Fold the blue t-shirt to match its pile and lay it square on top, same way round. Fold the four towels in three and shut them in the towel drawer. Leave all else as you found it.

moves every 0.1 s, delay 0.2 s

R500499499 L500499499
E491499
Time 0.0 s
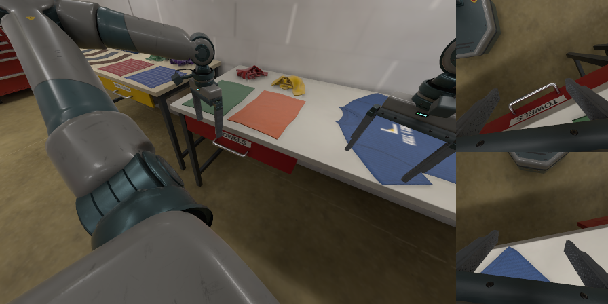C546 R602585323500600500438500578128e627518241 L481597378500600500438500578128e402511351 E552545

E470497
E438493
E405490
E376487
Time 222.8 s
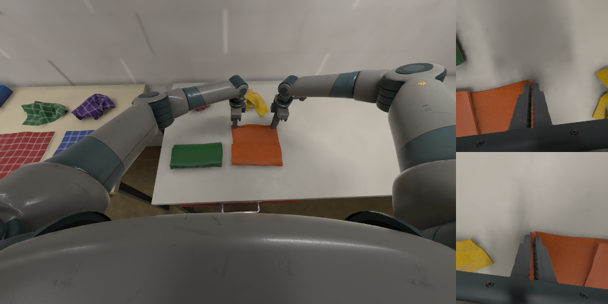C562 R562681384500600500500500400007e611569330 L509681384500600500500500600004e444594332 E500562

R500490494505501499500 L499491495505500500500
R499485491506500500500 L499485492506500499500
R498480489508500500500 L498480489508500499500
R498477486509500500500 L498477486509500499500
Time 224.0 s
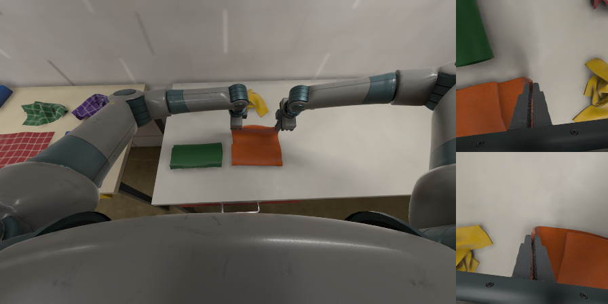C562 R562665369501597526500526403004e628559321 L508665370500597526500474597004e427592332 E500562

R498495466508500500500 L499495467509500500500e496506497
R498498465508500499500 L499499467508500500500
R498503466509500499500 L498502468508500500500
R498507466509500500500 L498507468508500500500
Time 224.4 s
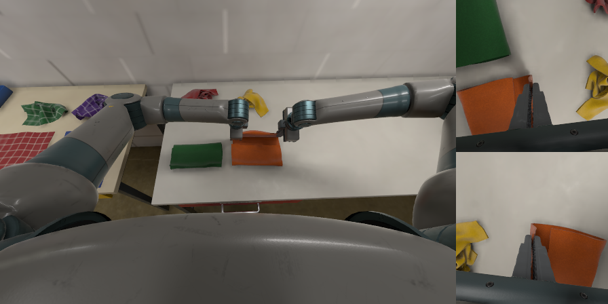C562 R562662358500593536500536407004e634561315 L508662359500593536500464593004e424594330 E500562

R498510467509500500500e505522489 L498510469509500500500
R499512468509500500500 L499513469509500500500
R499514470509500500500 L499514471509500500500
R498515473508500500500 L499516473508500500500
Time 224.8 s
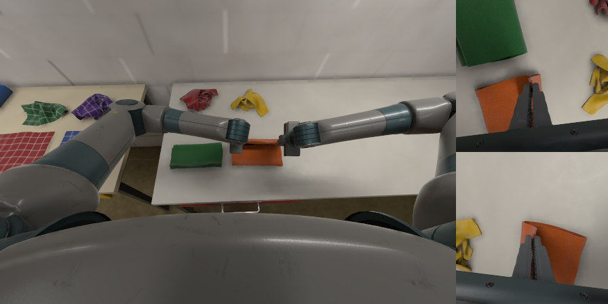C562 R562665347500589545500545411004e637568311 L508665349500590545500455590004e424598328 E500562

R498515476507500500500 L499515477507500500500
R498514479506500500500 L499514481506500500500
R499512482506500499500 L498512484505500500500
R499510486505500499500 L498510486505500500500
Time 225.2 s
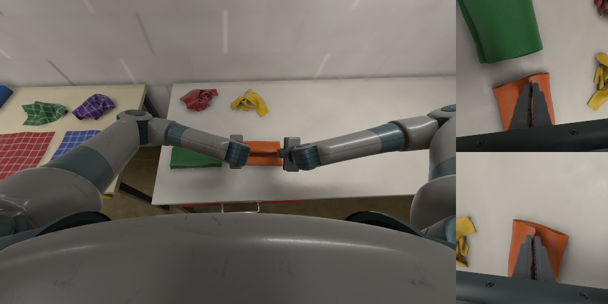C562 R562670339500585552500552415004e638577307 L508670341500585552500448585004e426605325 E500562

R499507489504500500500 L499508489
R499505492503500500500 L499506492503500500500
R499503494 L499503495
L499501497502500500500
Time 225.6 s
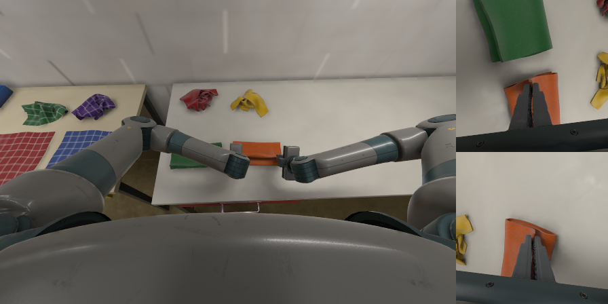C562 R562674334501582557500557418004e638583305 L508674336500583556500444583004e427610322 E500562

R499500498
hold
hold
R500499499501500500520 L499499499500500499520
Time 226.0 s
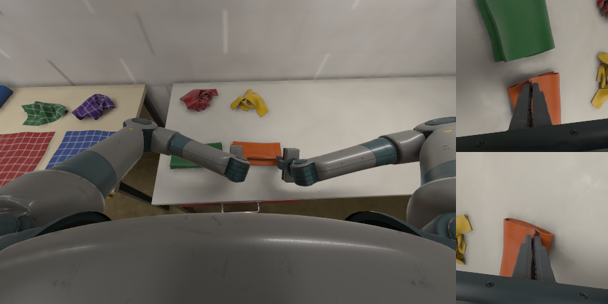C562 R562675333501582557500557418004e638585304 L508675335500582558500442582004e428611321 E500562

hold
hold
hold
hold
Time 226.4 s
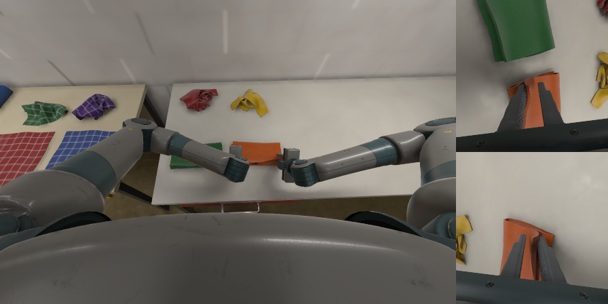C562 R562675333501581558500558419024e638585304 L508674335500582558500442582024e427611321 E500562

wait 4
R499498497 L499498497
R499496495 L499496495
R499494492 L500494492
R499491490e500497502 L500492491
R499489490 L499489490e504497503
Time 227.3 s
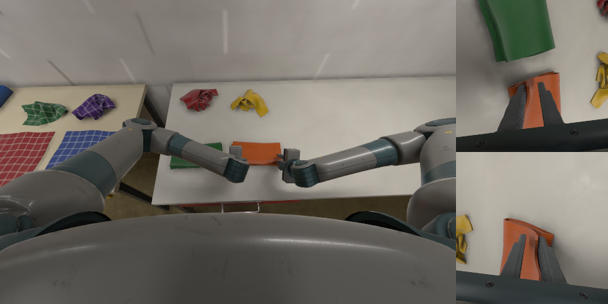C562 R562674332500581558500558419024e638585303 L508674335500582558500442582024e427611321 E500562

R499485491 L499485491
R498481492 L499481492
R499479494 L499479494
R498482500499502500500 L497482499499499500500
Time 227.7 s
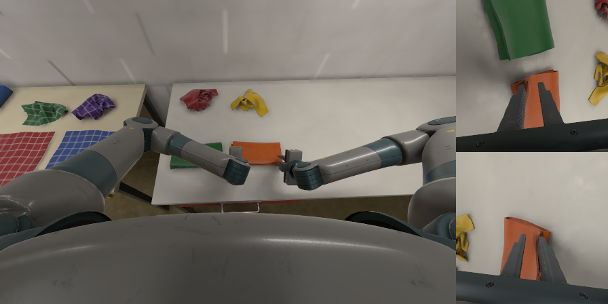C562 R562670329500581558500558419024e638584304 L508670332501582558500442582024e428610321 E500562

R497487507497504501500 L495487506498497499500
R496490518495509503500 L492489515496494497500
R494489528494513504503 L489488522494492495503
R494489533492516505500 L488485527492490494500
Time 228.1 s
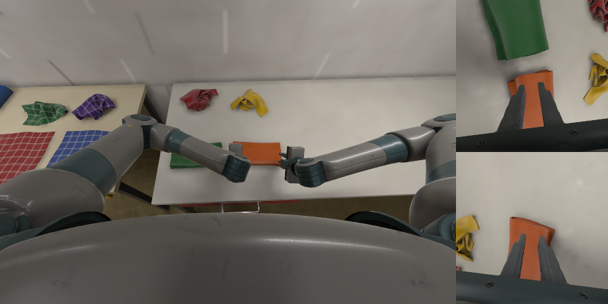C562 R561665330501583556497556417024e639581304 L507665332500583556498444583024e428608323 E500562

R493488536492516505500e488480521 L486484530492490494500
R493489536491517506500 L487484530491490494500
R493490537492517506500 L486485530492490494500
R493492537491517506500 L486487530492489494500
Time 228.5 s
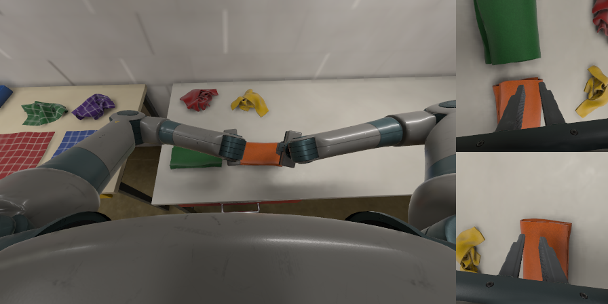C562 R560662341506587548480548415027e636577310 L504660341500587549485452586027e422605324 E500562

R493494537491517506503 L486488530492489493503
R493494537491517506500 L486489531492489493500
R493496537492517506500 L486491531492490493500
R493496537492517506500e482493517 L486493531492490494500e486488503
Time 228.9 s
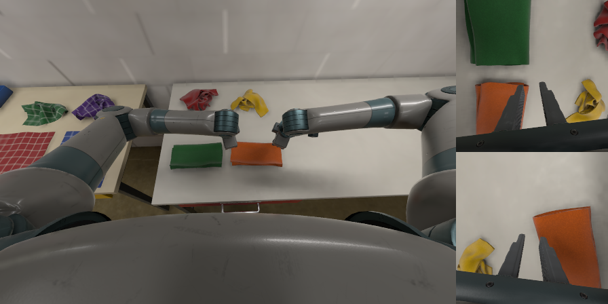C562 R557660354509593537460537416030e632572315 L499656352501592540471462588030e415601324 E500562

R493497538492517506500 L486495531491490494500
R493499543492517505500 L485497535492489494500
R492502547492516505503 L483498539492489494503
R491505551492516505500 L482498541492490494500
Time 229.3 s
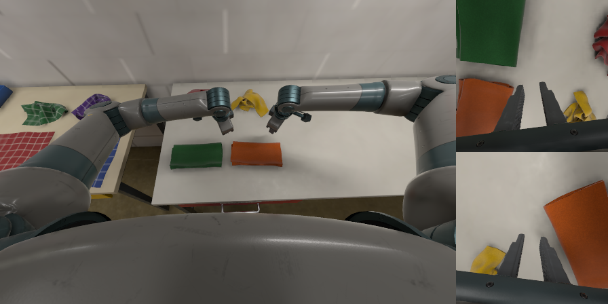C562 R555659367509596525441525423030e626569321 L494654362503595531458474587030e410597325 E500562

R491508551492516506500 L482499542492490494500
R491511549493515505500 L482499541493491494500
R492513547494514505500e459511520 L483499539494491494500
R493515542495513504500e458510519 L485498535495492495500
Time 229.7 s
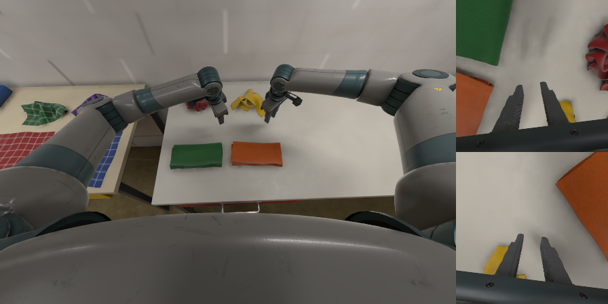C562 R552661384506599513426514434033e616570327 L489654376507597521446485583033e407594325 E500562

R494515538495512504500 L486498531495493496500
R495514532496510503503 L489498526496494496503
R496512527497508503500 L490499522496495497500
R497510522498507502500 L492499517497495497500
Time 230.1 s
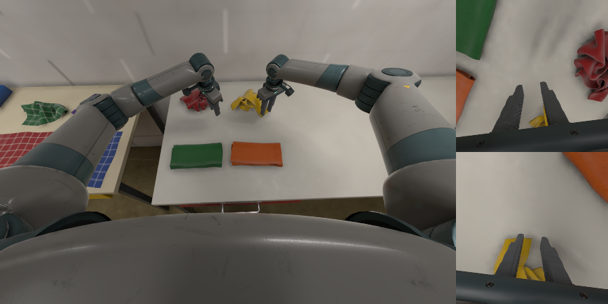C562 R550666399503600505416505445033e603574333 L483654388511598515438495578033e408592326 E500562

R498508516498505501500 L494499513498496498500
R498506511499504501500 L496499509
R499503507 L497499506499499499500
R499501503
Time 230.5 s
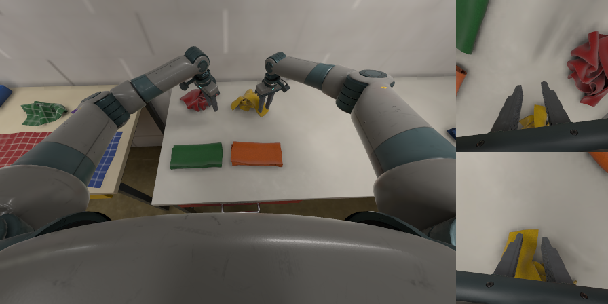C562 R549670406501600501412501452036e592577336 L481654394513598512434500575036e409591327 E500562

L499498500500499500500
L500498499
hold
hold
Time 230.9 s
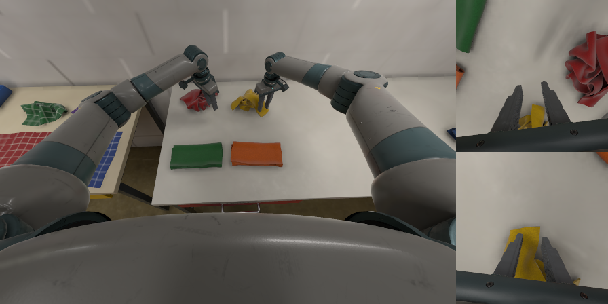C562 R548671408500600501412500453036e589578336 L480654396514598512433501575036e410590328 E500562

hold
hold
hold
R501498498
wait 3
R499504498
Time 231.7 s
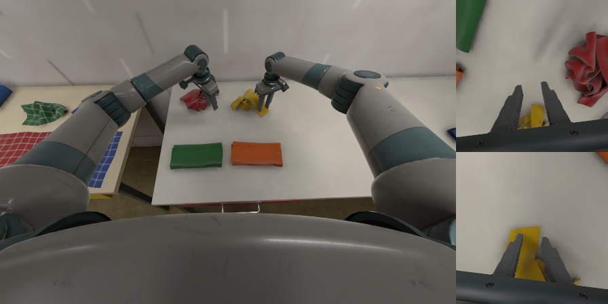C562 R548671408500600501412500453036e590578336 L480654396513598512433500574036e410590328 E500562

R499510498
R499516497499499500500
R499518497
R499516497
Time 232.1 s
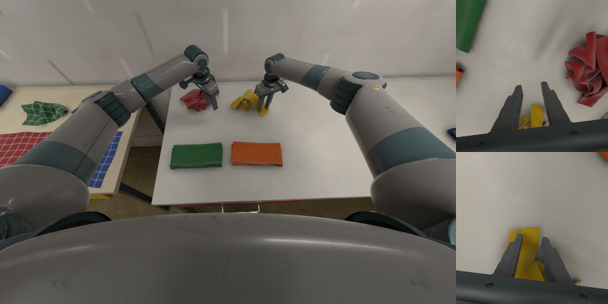C562 R548673408500600501412500453036e589579336 L480654396513598512433500574036e410590328 E500562

R500511498500499500500
R500505499
hold
R500500498
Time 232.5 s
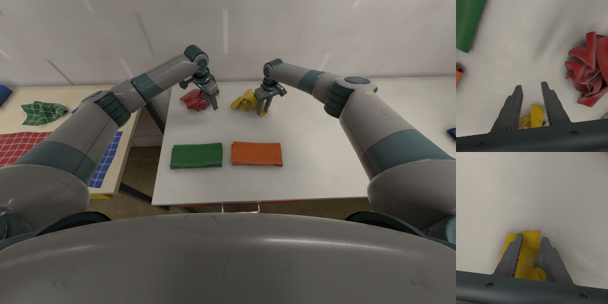C562 R548678407500600500412500452036e586582336 L480654396513598512433500574036e410590328 E500562

hold
R500499498
hold
R500499498
R500501498
R500502498
R500503499
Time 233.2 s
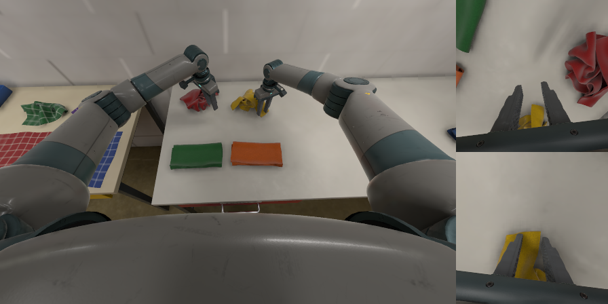C562 R548679407500600500412500452036e586583336 L480654396513598512433500574036e410590328 E500562

R499502499
R499503499
R500503498
hold
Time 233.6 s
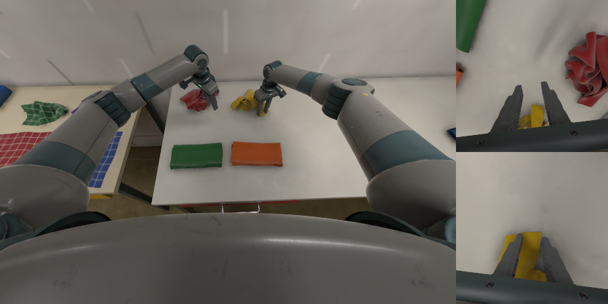C562 R548680407500600500412500452036e585584335 L480654396513598512433500574036e410590328 E500562

R500502498500500500497
R500501498500500500509
R500501498
hold
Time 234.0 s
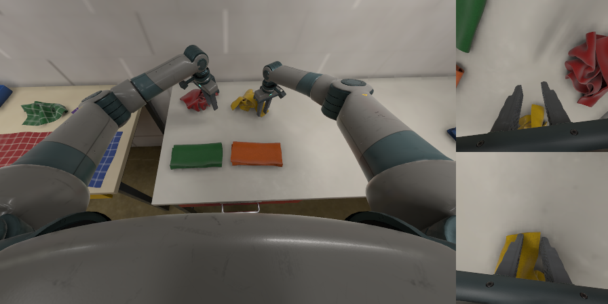C562 R548681408500600500412500452034e585584336 L480654396513598512433500574036e410590328 E500562

R501502498
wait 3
R500501498499500500495
hold
R500502498
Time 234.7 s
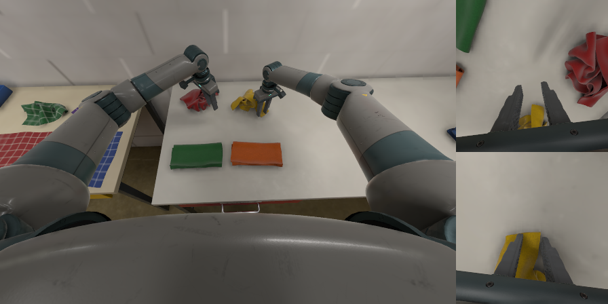C562 R548681408500600500412500452034e585584336 L480654396513598512433500574036e410590328 E500562

hold
R500502498500500500495
R500501498
hold
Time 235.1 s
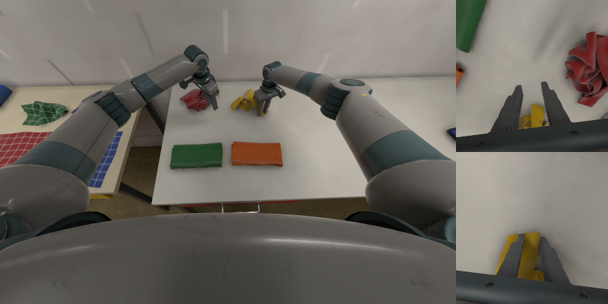C562 R548681408501600500412501452026e584584336 L480654396513598512433500574036e410590328 E500562

hold
R500502497500500501496
hold
hold
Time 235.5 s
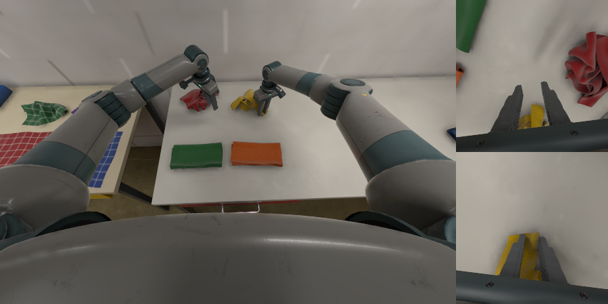C562 R548681408501600500412501452022e584584336 L480654396513598512433500574036e410590328 E500562

hold
R500501498499500500495
hold
R499502498
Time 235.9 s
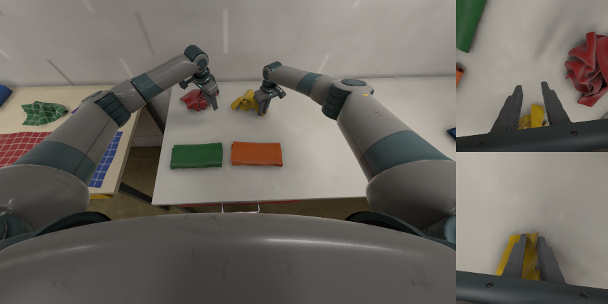C562 R548681408500600501412501452017e585584336 L480654396513598512433500574036e410590328 E500562

hold
R500502497500500501496
hold
hold
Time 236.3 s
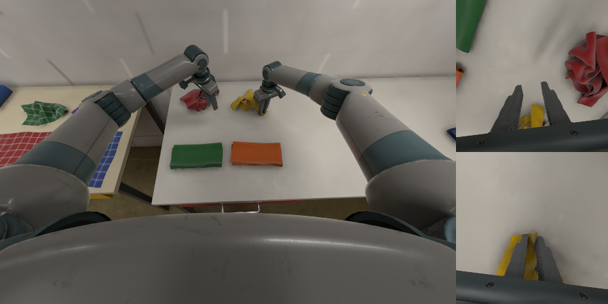C562 R548681408501600500412501452014e584584336 L480654396513598512433500574036e410590328 E500562

R500502497499500500500
R500502497499500500493
R500502497499500500493
R500501498499500500503
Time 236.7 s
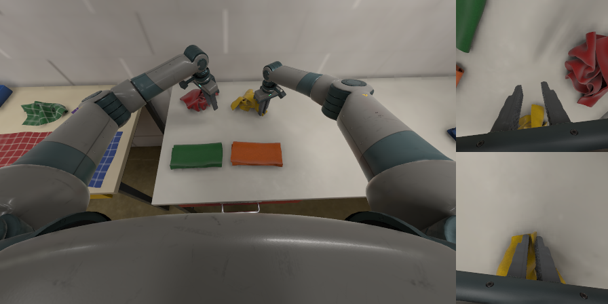C562 R548681408500600500412500452006e585584336 L480654396513598512433500574036e410590328 E500562

hold
R500502498500500500495
hold
hold
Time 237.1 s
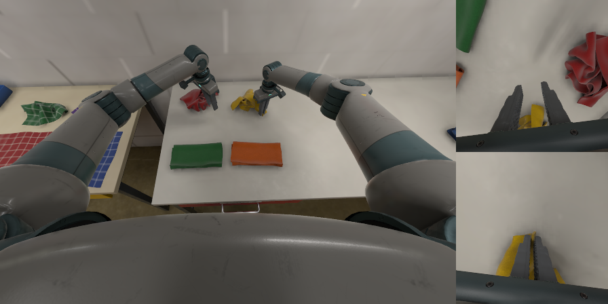C562 R548681408500600500412500452008e584584336 L480654396513598512433500574036e410590328 E500562

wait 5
R501498498500499500500
R501497497500498500500
R503493497499497500500
R504487496499495501500 L500499499
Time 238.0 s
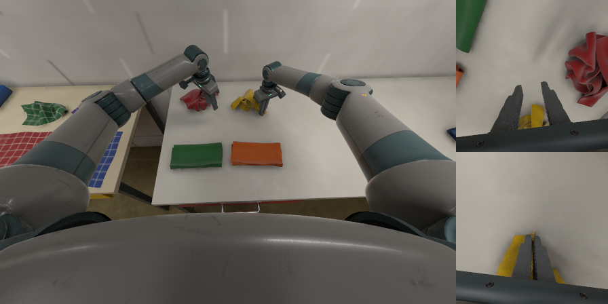C562 R548681408501600500412501452005e585584336 L480654396513598512433500574036e410590328 E500562

R507480496500492501500
R510475495500490501500
R515474495500487500500
R518475494500484500500
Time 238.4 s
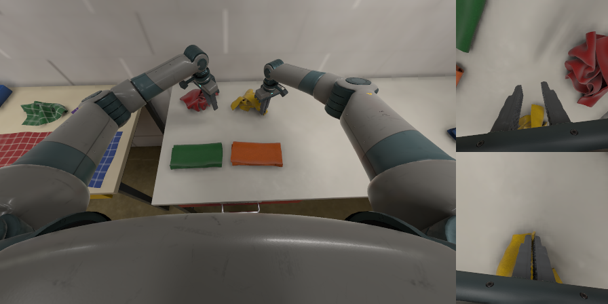C562 R549677407500600500415500447005e588582335 L480654396513598512433500574036e410590327 E500562

R522478495500481500500
R524480494499481500500
R526483494499482500500
R528484495500483500500
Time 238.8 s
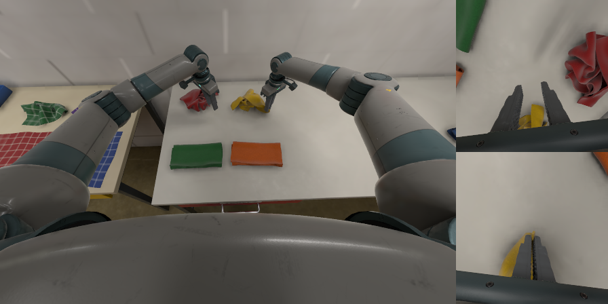C562 R555669406500600500425500433005e596578334 L480654396513598512433500574036e410590328 E500562

R529487495500484500500e518492494
R528489495500485500500e516491495
R524492495500488500500
R520493496500490500500
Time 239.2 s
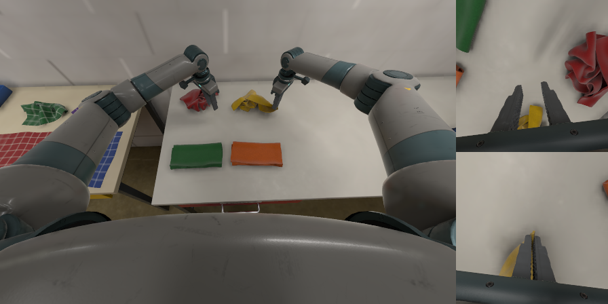C562 R564664404500600500441500420005e604575332 L480654396513598512433500574036e410590328 E500562

R514495498500493500500
R509496498500495500500
R505498498
hold
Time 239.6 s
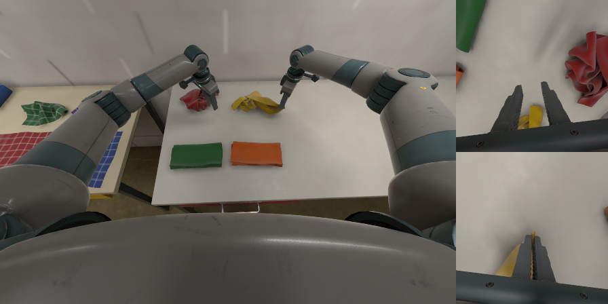C562 R571662404500600500451500413005e609572330 L480654396513598512433500574036e410590328 E500562

hold
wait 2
R499497499
R499496499500499500500 L500498498500501499500
R499493499 L500496497501502498500
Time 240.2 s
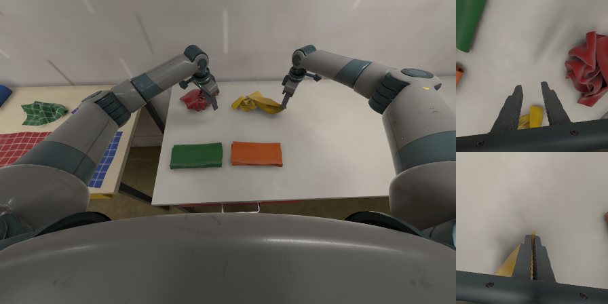C562 R573662403500600500453500412005e610572330 L480654396513598512433500574036e410590328 E500562

R499490499 L500494496501502498500
R499486499500498500500 L500492495502503497500
R499482499 L501491494503504496503
R499478498500497500500 L502489493503505495500
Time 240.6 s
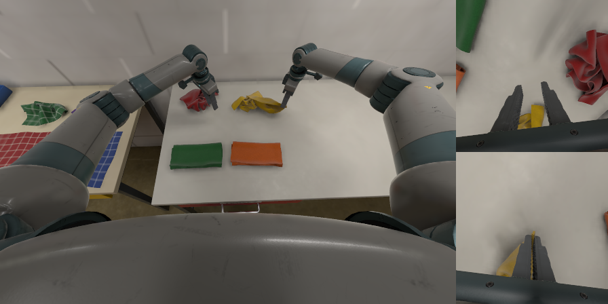C562 R573660404500600500453500411005e611571330 L480653395515598512434501575036e409590327 E500562

R499475499500497500500 L502487493503505494500
R499471499500496500500 L503485493504506493500
R499468499500496500500 L504484492505507492500
R499464498500496500500 L505483490505508491500
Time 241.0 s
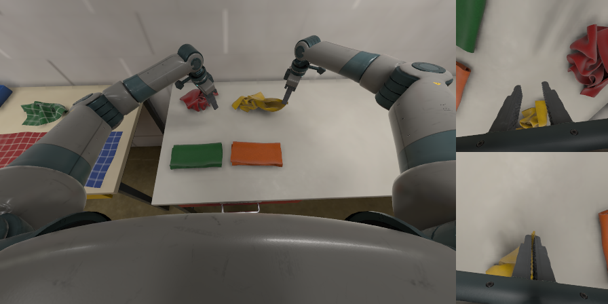C562 R572653404500600500456500410005e612568330 L481649393522596515439502579039e405591325 E500562

R499461498500496500500e502479502 L506481490505509491503
R499459499500495500500 L507480489506509490500
R500457499500495500500 L508480489506509490500
R500457499499495500500 L508480489506510489500
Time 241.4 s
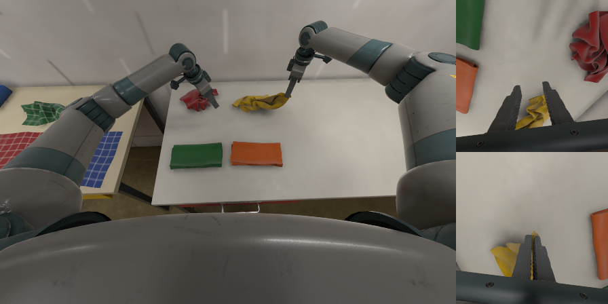C562 R572641404500600500460500408005e614563330 L483644391532593518447502585042e399592322 E500562

R500456499499495500500 L508480490506510489503
R499456499500495500500 L509481490506510489500
R499457498500495499500 L509481490506509489500
R501457497500494499500 L510481490505509489500
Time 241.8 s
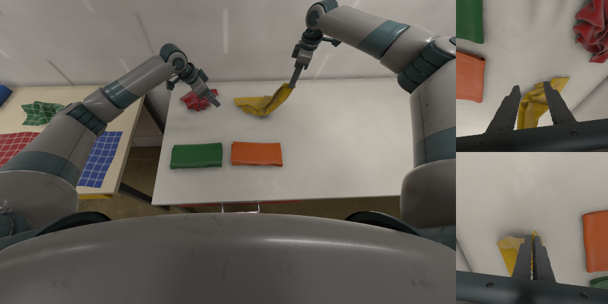C562 R572627404499600499466499406005e615555330 L486637388546587521457501590045e393593318 E500562

R502457496500494500500e498477501 L510482490504508489503e495503495
R504456496500494500500 L511483490503508489500
R505457494500494500500 L512483490503507489500
R507458492500494500500 L512484490502507489500
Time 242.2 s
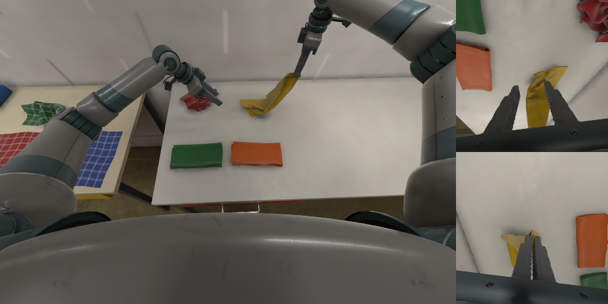C562 R573613403500600500472500404005e616548330 L490632385558579520466501594048e389595315 E500562

R509458490500494500500 L512485490502507489503
R510459489500494500500 L512485490502507489500
R511460488500494500500 L513485491503506489500
R511460487499494500500 L514486492503506489500
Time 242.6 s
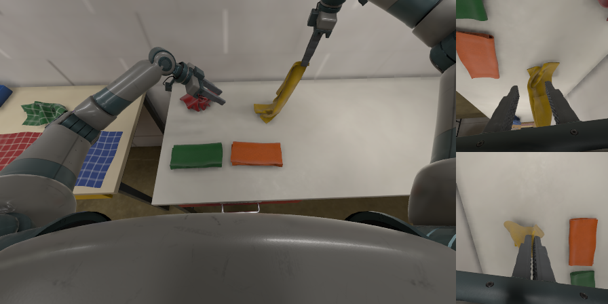C562 R576599401500600500478500402005e619541328 L494626382569571517474502597051e387597313 E500562

R512460487499494500500e505480493 L516486493503507489503
R512461486500494500500 L516487494502507490500
R512463486500495500500 L517487495502507490500
R511465486500495500500 L517488496502506490500
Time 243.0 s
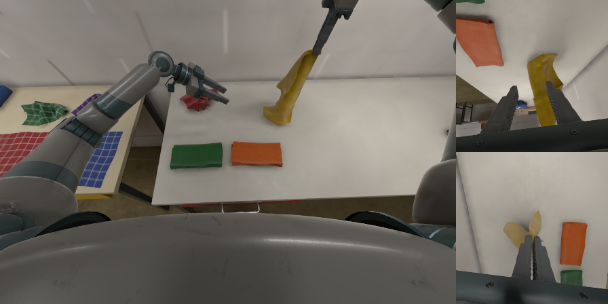C562 R580586398500600500485500401005e622535326 L499622380578561514482501598054e388600311 E500562

R511467486500494500500 L517489498502505490503
R510470485500494500500e505482492 L517490499501504491500
R508473484500494500500e506479490 L518492499501503491500
R508476484499495500500e505480490 L518492498500503492500
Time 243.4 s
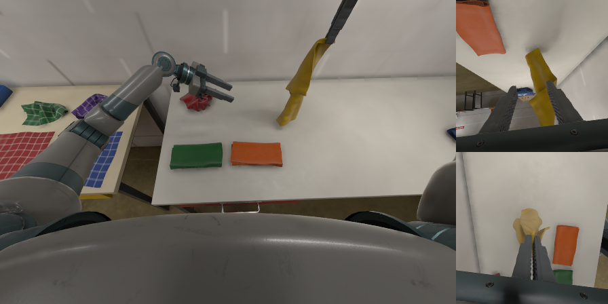C562 R584574394500600500491500400005e625529322 L504618379585551509489500599057e391603311 E500562

R508478484499495500500e505482490 L516493499501503493500
R508480485500496500500e505487492 L516493499501503493500
R507482486500496500500e505486491 L515495499500502494503
R506485486500496500500e505490492 L513495499500502495500
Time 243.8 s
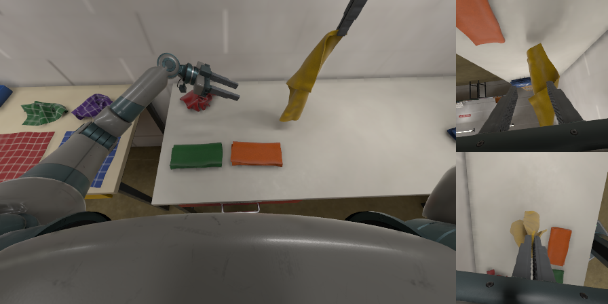C562 R587566389500600500497500400005e628522318 L510616379590543506493500600057e396607312 E500562

R505486487e504492493 L512495499500502495500
R504488489500497500500e502492495 L510496499
R503489491e501491496 L509497499500501496500
R503491492500498500500 L507497499
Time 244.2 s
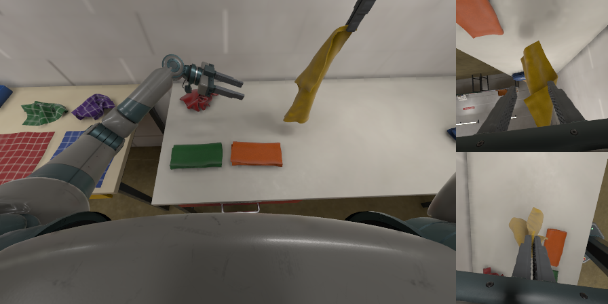C562 R589562385500600500501500400005e631519314 L515615379593538504496501600060e400609312 E500562

R502493493500498500500 L505497499501501498500
R501495495
R500496496 L502498498500500499500
L501499498500500499500
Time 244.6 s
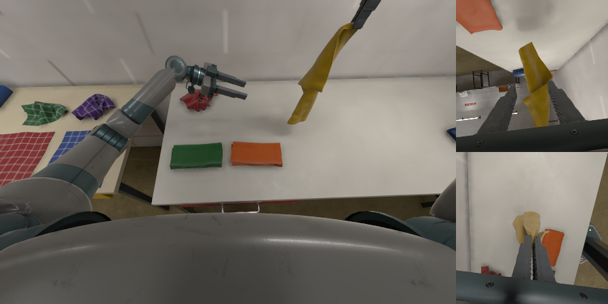C562 R590559383500600500503500400005e632516312 L518614380594535503497500600060e403610312 E500562

L500499498
hold
hold
hold
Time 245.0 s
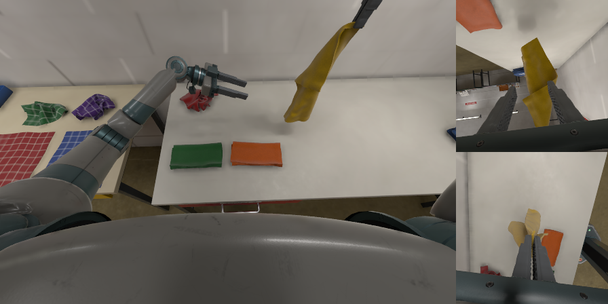C562 R591559382500600500503500400005e632516312 L518614379594534503497500600060e403611312 E500562

hold
hold
R498499498
hold
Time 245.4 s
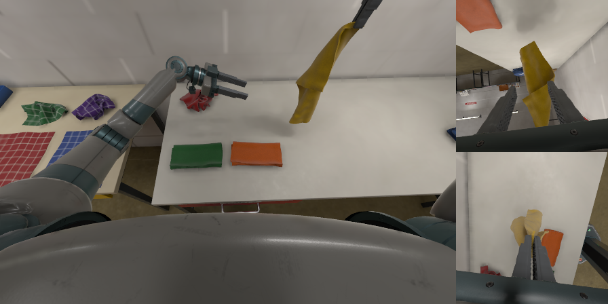C562 R591559382500600500503500400005e632516312 L518614379594534503497500600060e403611312 E500562

hold
hold
hold
hold
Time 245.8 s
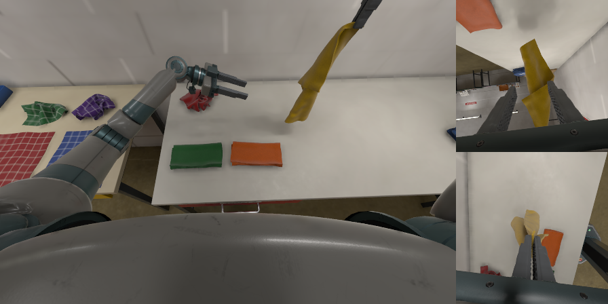C562 R590559382500600500503500400005e632516312 L518614379594534503497500600060e403611312 E500562

hold
hold
hold
hold
